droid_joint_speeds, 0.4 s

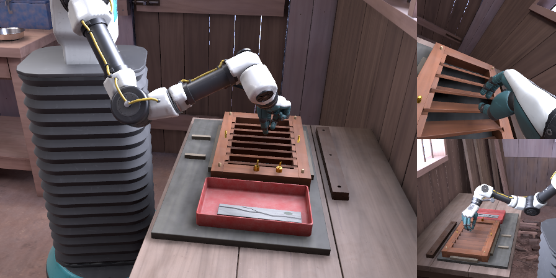R joints 24 34 94 71 -84 -44, 517 -299 99, 7 16 -98, 58 80 17, 15, tips 15 31 125, 24 62 125, 7 62 126, -10 40 64, -22 40 58. Torso joints 337. Base. Camera 247 -1334 603, 9 88 -46, 100 -9 1

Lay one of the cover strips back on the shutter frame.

[-0.01, -0.22, 0.22, -0.74, -0.02, 0.67, 0.84, 0.000, 0.000, 0.000, 0.000, 0.000, 0.000, 0.000, 0.000, 0.000, 0.000, 0.000, 0.003, 0.000, 0.000, 0.000, 0.000, 0.000, 0.000, 0.000]
